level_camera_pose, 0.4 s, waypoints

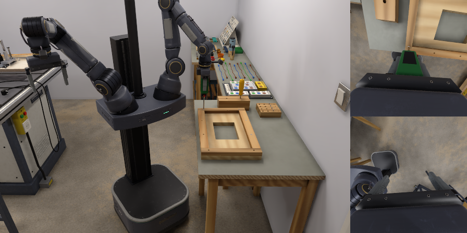R -500 409 990, 0 100 0, -83 0 -56, 110. L 154 619 1431, 0 100 1, 0 1 -100, 42. Base. Camera 810, -1 49 87, 100 2 0
R375602498500600500417500444110 L539655608500600501500501400042 B500500500

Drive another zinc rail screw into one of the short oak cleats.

L538658608501600500498500400032
